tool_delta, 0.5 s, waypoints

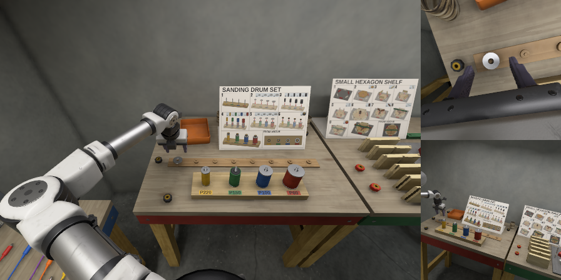R -144 544 560, 0 96 29, 100 0 0, 64. Base. Head 0 41. Camera 634, 0 66 75, 100 0 0

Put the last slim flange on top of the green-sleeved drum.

R498496512500500500500 B500500500 E500500
